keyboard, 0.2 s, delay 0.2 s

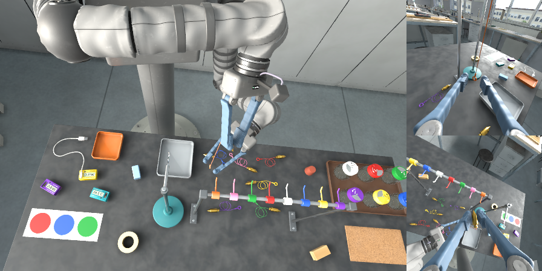R 118 522 226, -8 82 -57, -85 -35 -39, 12. L 108 798 258, -69 35 -64, -68 0 73, 32. Camera 949, 9 91 41, 100 -10 0

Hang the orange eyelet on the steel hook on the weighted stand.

R> x4 L> d1 s2 e8
